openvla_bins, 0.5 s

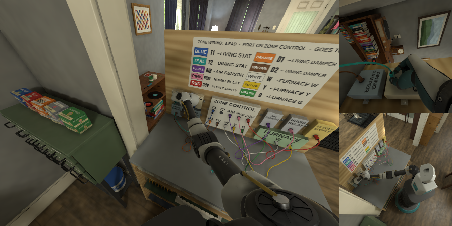R 53 -93 913, 8 11 99, -89 -43 12, 1, tips 18 36 124, 18 58 126, 6 45 63, -10 43 56, -22 42 51. Base. Head -25 39. Camera 1557, 0 -78 -63

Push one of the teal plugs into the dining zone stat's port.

128 127 129 129 126 127 1 128 133 125 129 123 124 128 128 128 128 128 128 128 128 128 128 128 128 128 128
